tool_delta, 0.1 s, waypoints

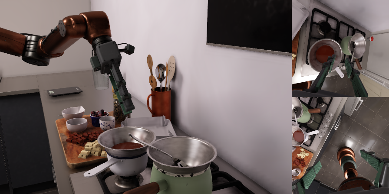R -361 75 525, 0 100 0, -39 0 -92, 138. L -60 239 777, 36 84 -40, 21 -49 -84, 39. Camera 1388, -1 27 96, 100 2 0

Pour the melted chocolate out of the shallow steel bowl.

R500500500500500500500 L481447482489499481500
